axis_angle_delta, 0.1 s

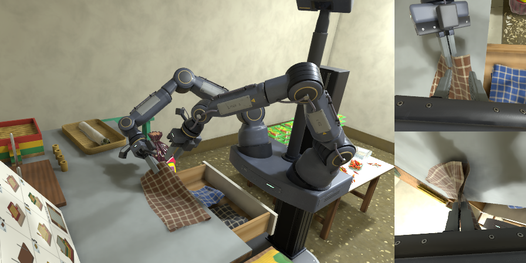R 552 -188 839, -12 85 -50, -72 -42 -54, 2. L 509 -152 905, 24 -42 -88, -96 -1 -26, 30. Base. Camera 997 604 1390, -57 -72 -39, -80 59 7

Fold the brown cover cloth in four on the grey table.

right position: 0.3 0.4 0.6; rotation: -0.25 -0.85 0.46 8.7; gripper: 0.0
left position: -0.7 2.0 0.4; rotation: 0.96 0.28 0.00 0.8
base: 0.0 0.0 0.0
